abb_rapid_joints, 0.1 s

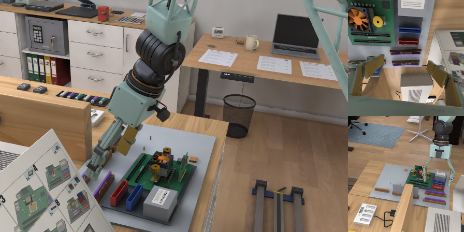R joints 40 37 126 83 15 -112, 618 -383 120, 36 4 -93, 14 99 9, 144. Torso joints 156. Base. Camera 290 388 682, 18 -87 -45, -97 -24 7
MoveAbsJ [40.3,37.5,125.6,83.2,15.2,-112.2], vmax, fine, tool0;
g_MoveTo 144.4;
Set_torso [155.8];
Set_base [0.0,0.0,0.0];

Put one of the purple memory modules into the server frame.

MoveAbsJ [39.4,38.5,126.6,97.7,14.2,-132.7], vmax, fine, tool0;
